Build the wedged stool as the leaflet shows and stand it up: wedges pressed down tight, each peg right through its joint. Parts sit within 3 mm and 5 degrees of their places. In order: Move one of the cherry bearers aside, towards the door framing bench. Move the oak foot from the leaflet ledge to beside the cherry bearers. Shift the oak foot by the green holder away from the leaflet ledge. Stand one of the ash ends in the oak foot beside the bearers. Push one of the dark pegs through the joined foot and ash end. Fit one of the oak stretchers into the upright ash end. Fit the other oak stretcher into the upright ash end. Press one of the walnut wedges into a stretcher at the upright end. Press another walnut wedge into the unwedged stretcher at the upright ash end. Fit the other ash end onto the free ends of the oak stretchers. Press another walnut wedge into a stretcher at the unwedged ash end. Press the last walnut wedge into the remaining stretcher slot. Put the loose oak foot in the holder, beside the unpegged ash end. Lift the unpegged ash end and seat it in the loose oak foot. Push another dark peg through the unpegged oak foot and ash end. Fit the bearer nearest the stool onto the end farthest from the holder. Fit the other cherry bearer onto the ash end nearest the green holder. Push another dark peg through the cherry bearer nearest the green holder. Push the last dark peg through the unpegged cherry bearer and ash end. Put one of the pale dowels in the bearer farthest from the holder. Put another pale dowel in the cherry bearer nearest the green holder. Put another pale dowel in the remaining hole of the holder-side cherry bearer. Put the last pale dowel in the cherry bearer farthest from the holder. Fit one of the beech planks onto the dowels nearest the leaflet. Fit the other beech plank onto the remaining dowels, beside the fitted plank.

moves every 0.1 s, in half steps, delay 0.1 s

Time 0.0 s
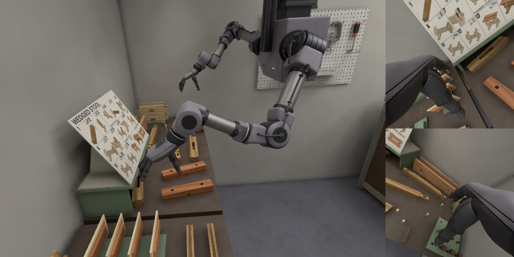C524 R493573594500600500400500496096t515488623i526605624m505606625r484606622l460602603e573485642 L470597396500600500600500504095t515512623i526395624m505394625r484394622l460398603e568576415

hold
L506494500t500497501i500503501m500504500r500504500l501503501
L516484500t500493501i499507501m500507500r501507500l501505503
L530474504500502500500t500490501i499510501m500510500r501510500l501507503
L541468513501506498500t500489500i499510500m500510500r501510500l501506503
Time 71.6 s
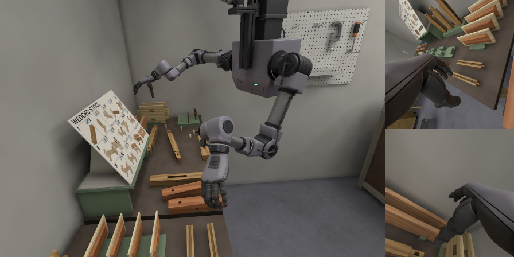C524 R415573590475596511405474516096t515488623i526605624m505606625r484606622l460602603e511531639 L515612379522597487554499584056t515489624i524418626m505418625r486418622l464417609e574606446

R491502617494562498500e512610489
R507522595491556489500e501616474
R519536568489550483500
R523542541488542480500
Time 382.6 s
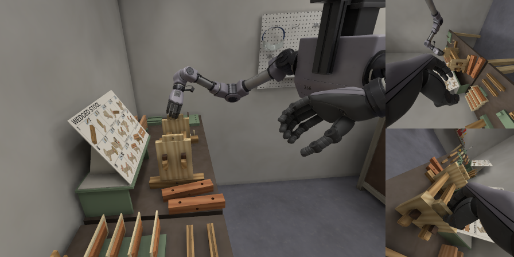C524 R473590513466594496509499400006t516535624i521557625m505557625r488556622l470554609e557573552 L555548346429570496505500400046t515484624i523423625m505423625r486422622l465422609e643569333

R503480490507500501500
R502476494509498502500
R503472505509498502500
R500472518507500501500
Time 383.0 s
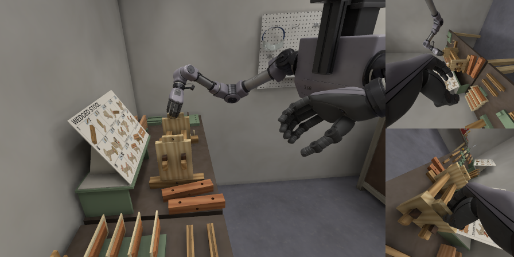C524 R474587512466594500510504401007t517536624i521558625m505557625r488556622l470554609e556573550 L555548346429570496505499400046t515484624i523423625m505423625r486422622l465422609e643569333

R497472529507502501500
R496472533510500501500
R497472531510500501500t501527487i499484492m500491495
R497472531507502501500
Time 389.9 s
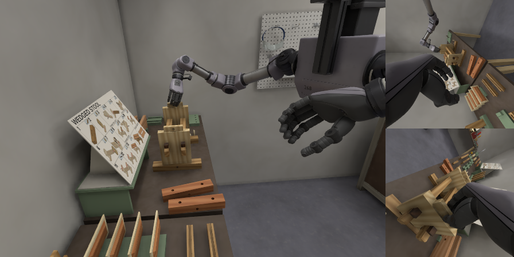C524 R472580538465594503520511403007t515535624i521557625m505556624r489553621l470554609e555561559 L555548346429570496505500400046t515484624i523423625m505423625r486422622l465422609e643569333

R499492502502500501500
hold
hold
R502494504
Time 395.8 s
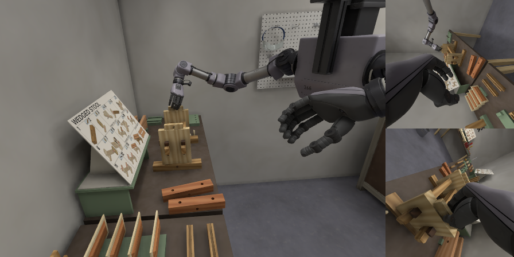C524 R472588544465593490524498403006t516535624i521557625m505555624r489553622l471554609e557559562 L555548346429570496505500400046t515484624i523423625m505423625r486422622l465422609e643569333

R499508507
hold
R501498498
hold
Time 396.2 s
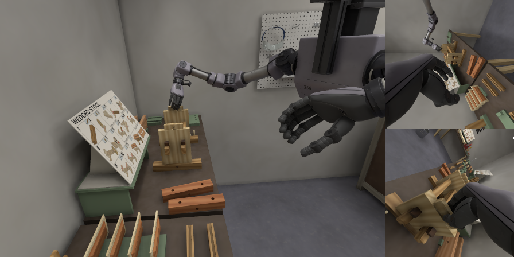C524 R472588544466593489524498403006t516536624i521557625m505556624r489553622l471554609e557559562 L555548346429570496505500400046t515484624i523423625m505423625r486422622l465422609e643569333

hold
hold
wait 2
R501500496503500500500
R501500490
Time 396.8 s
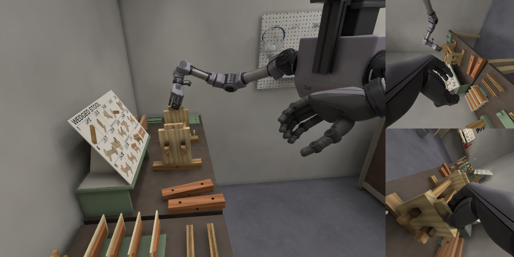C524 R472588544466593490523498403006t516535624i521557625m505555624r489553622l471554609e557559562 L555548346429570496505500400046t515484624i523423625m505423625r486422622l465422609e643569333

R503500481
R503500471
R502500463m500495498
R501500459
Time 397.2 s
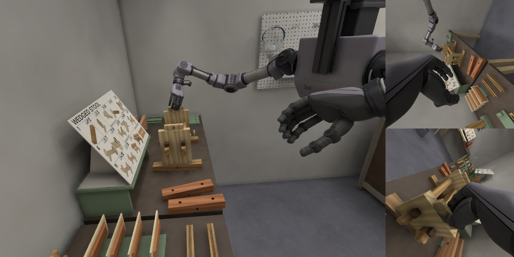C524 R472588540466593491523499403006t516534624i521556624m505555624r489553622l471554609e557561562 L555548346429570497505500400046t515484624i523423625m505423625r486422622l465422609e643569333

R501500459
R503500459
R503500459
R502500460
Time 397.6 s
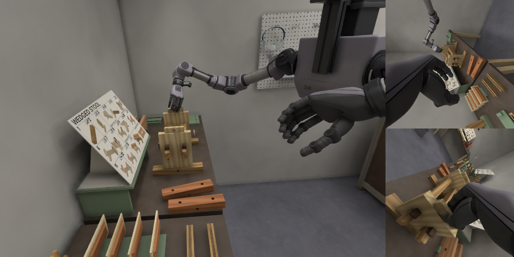C524 R473588532466593491523499403006t516534624i521556624m505555624r489553622l471554609e557564560 L555548346429570496505500400046t515484624i523423625m505423625r486422622l465422609e643569333

R502500460
R502500460
R502500460
R501500464
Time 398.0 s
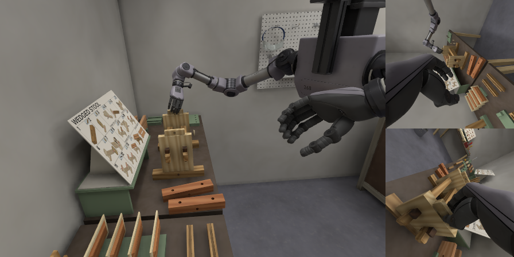C524 R473588525466593491523499403006t516534624i521556624m505555624r489553622l471554609e557566557 L555548346429570496505500400046t515484624i523423625m505423625r486422622l465422609e643569333

R503500471
R502500478
hold
hold
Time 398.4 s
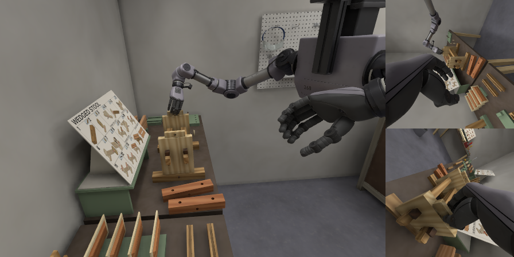C524 R473588522466593491523499403006t516534624i521556624m505555624r489553622l471554609e556568555 L555548346429570497505500400046t515484624i523423625m505423625r486422622l465422609e643569333

hold
R501496498500500500500
hold
R500498497
hold
R500496500500500500500
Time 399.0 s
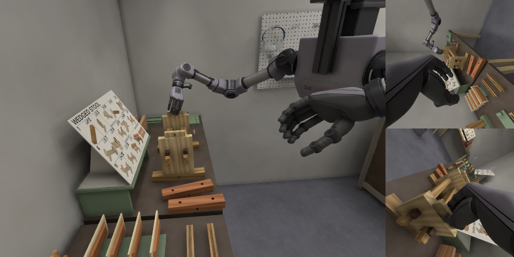C524 R473588522466593491523499403006t516534624i521556624m505555624r489553622l471554609e556567556 L555548346429570496505500400046t515484624i523423625m505423625r486422622l465422609e643569333

hold
hold
Rr500497499
R500496500500500500500
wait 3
R500500500t500523491i499485493m500496498
Rt500509497i500494498m500498499r500499500
Rt500499500i500501500m500501500r500501500
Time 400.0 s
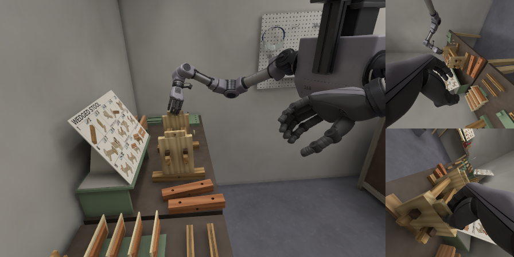C524 R473588522466593490522498403007t516534624i521557625m505555624r489553622l471554609e557567556 L555548346429570496505500400046t515484624i523423625m505423625r486422622l465422609e643569333

Rl500501500
Ri500501500m500501500r500501500l500502500
Rt499500500m500501500r500501500
Rt500498500i500502500m500503500r500503500l499503500
Rt499494500i501507500m500508500r499508500l498507500
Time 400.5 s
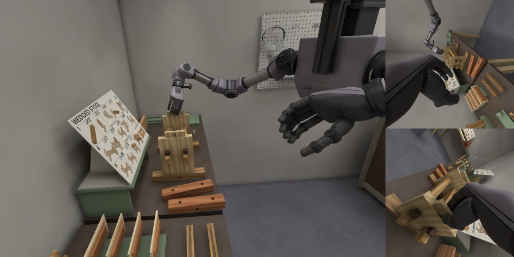C524 R473588522466593490523498403012t516531624i521559625m505557625r489555622l470556609e557567556 L555548346429570496505500400046t515484624i523423625m505423625r486422622l465422609e643569333

Rt499490499i501511500m500511500r499510499l497513500
Rt499490500i501512501m500512501r499513499
Rt500494500i501507500r499511500l498508500
Ri500503500l499506500
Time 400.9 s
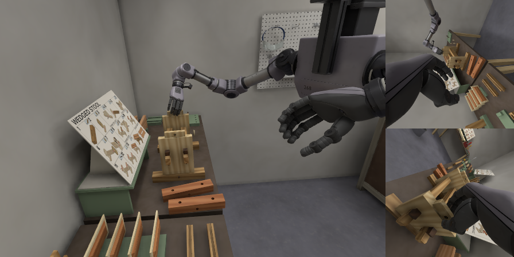C524 R473588522466593490523498403035t515521624i523571625m505571625r487569621l467569609e557567556 L555548346429570496505500400046t515484624i523423625m505423625r486422622l465422609e643569333

Rt500500501
Rt500501500m500501500
Rt500501500
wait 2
R504492495500498500500
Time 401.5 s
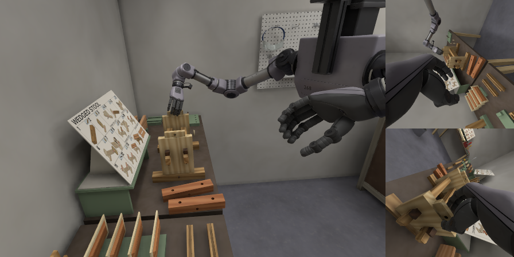C524 R473588522466593490523498403035t515521624i523572625m505572625r487572622l467573609e557567556 L555548346429570496505500400046t515484624i523423625m505423625r486422622l465422609e643569333

R508482494
R513466497
R519454503
R516458503500498500500
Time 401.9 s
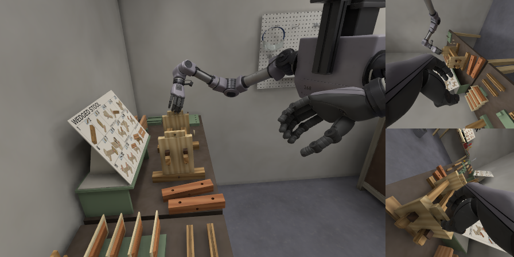C524 R476581522466593490523499403035t515522624i523572625m505572625r487572622l467573609e557565559 L555548346429570496505500400046t515484624i523423625m505423625r486422622l465422609e643569333

R510470503
R504484501
hold
hold
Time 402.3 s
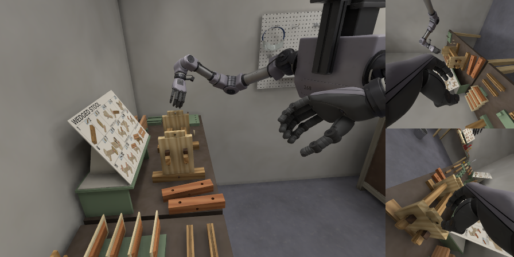C524 R477577522466593490524499403035t515522624i523572625m505572625r487572622l467573609e558563561 L555548346429570496505500400046t515484624i523423625m505423625r486422622l465422609e643569333

hold
Rt500496501i501505502m500496498r500499499
Rt500486502i502516503m500483487r501487493l501495499
Rt500476501i502524501m500473469r502473477l504478490
Rt500473498i502523498m500477460r502471458l507465469
Rt500480497i501516497m500489468r501484456l505474458
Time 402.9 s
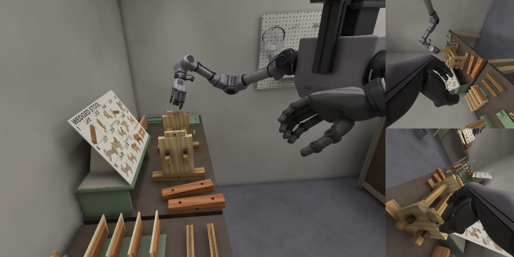C524 R477577522466593490524499403053t515502626i525593628m505548602r489550605l470556603e558563560 L555548346429570496505500400046t515484624i523423625m505423625r486422622l465422609e643569333

Rr500495474l502489466
Rm500499494r500501489
Rm500501495r500500495l500499494
Rl500501496
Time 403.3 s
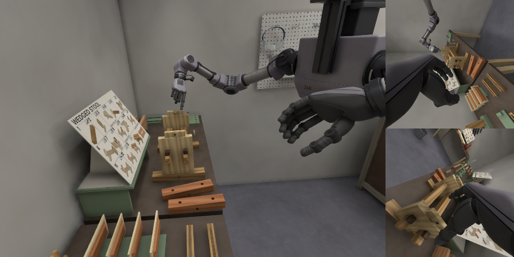C524 R477577522466593490524499403070t515488623i526604625m505542577r489540569l473537563e558563561 L555548346429570496505500400046t515484624i523423625m505423625r486422622l465422609e643569333

Rt500502501i500499500
Rt500509502i499496501
Rt500512501i499493500
Rt500511500i499493499
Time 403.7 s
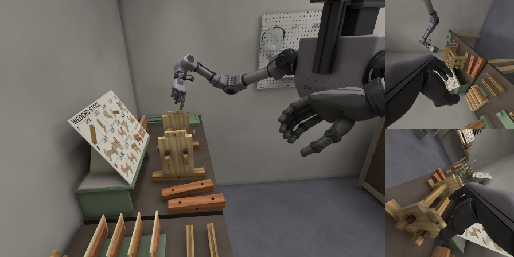C524 R477577522466593490524499403063t515492624i525598627m505544574r489540566l473538560e558563560 L555548346429570496505500400046t515484624i523423625m505423625r486422622l465422609e643569333

Rt500509500i499494499
Ri499494497
Rt500503496i499492492
Rt500505492i499490488
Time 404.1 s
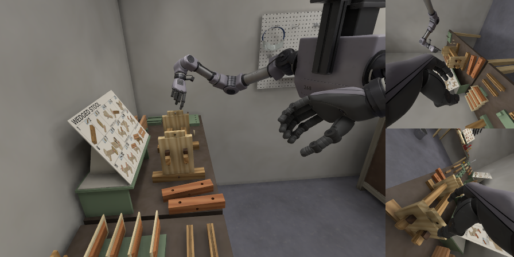C524 R477577522466593490524499403047t515504625i524588624m505544574r489540566l473538560e558563560 L555548346429570496505500400046t515484624i523423625m505423625r486422622l465422609e643569333

Rt500508488i499491487
Rt500509487i499491492
Rt500510491i499491496
Rt500510496i499490499
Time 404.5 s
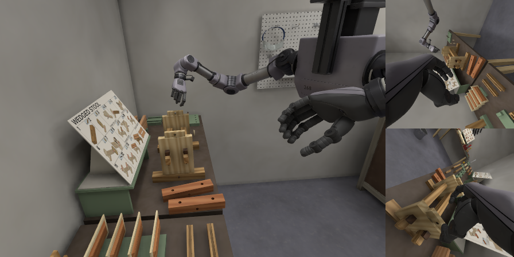C524 R477577522466593490524499403030t515514611i523575610m505544574r489540566l473538560e558563560 L555548346429570496505500400046t515484624i523423625m505423625r486422622l465422609e643569333

Rt500510499i499495500
Rt500505500i499495500
Ri500496500
hold
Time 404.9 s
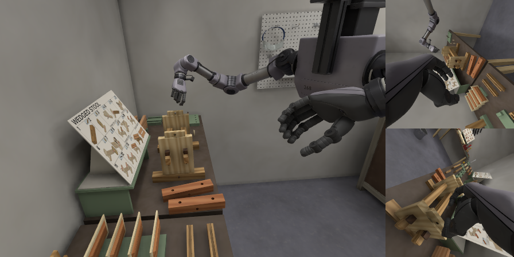C524 R477577522466593490524499403016t515524609i523567610m505544574r489540566l473538560e558563560 L555548346429570496505500400046t515484624i523423625m505423625r486422622l465422609e643569333

Rt500502500i500499500
Rt500503500
Rt500502500
Rt501501499i500497499r500500499l500500499
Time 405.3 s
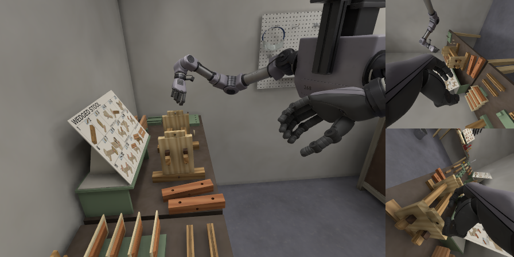C524 R477577522466593490524499403012t515527609i522565610m505544574r489540566l473538560e558563560 L555548346429570496505500400046t515484624i523423625m505423625r486422622l465422609e643569333

Rt500501500i500499500r500501500l500499500
Rt500501499i500499499r500501500l500499500
Rt500501500i500502500r500500501l500500501
Rl500501500
Ri500501501
hold
B498497500
B493490500
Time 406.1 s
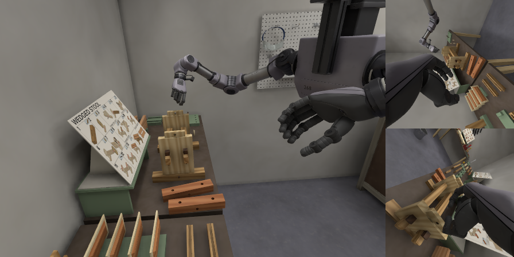C524 R477577522466593490524499403011t516528608i522565610m505544574r489540567l473538560e558563561 L555548346429570496505500400046t515484624i523423625m505423625r486422622l465422609e643569333

B486479500
B480469500
B475461500
B470455499
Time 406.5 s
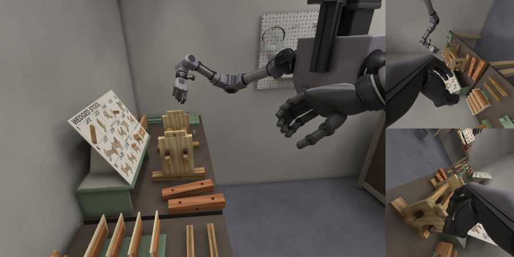C524 R479577534466593490524499403011t516528608i522565610m505544574r489540567l473538560e560563575 L557548358429570497504500400046t515484624i523423625m505423625r486422622l465422609e646569348

B467449499
B465446500
B466447500
B467450500
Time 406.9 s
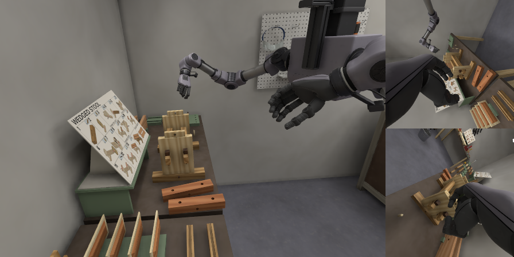C524 R484577561466593490524499403011t516528608i522565610m505544574r489540567l473538560e565563603 L561548385429570497504500400046t515484624i523423625m505423625r486422622l465422609e650569375

B469454500
B472458500
B478466499
B485476499
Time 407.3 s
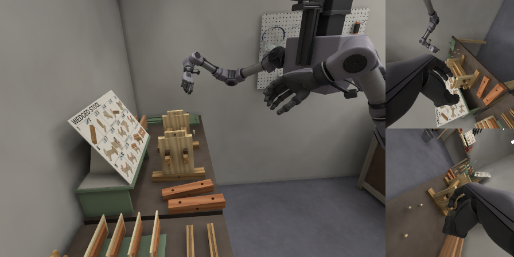C524 R489577585466593490524499403011t516528608i522565610m505544574r489540567l473538560e569563625 L566548409429570497504500400046t515484624i523423625m505423625r486422622l465422609e654569397

B491486500
hold
hold
hold
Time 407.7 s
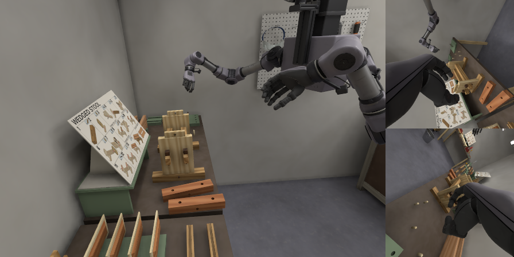C524 R489577591466593490524498403011t516528608i522565610m505544574r489540567l473538560e570563629 L567548415429570497504500400046t515484624i523423625m505423625r486422622l465422609e655569401

hold
hold
hold
R494506500502504501500
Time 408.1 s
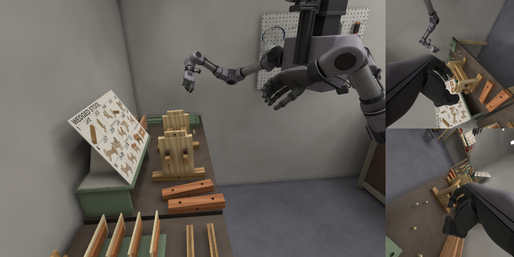C524 R489577591466593490524499403011t516528608i522565610m505544574r489540567l473538560e570563629 L567548414429570497504500400046t515484624i523423625m505423625r486422622l465422609e655569401

R490512502503512500500
R482522503506520500500
R475530505509528502500
R469534506509534505500
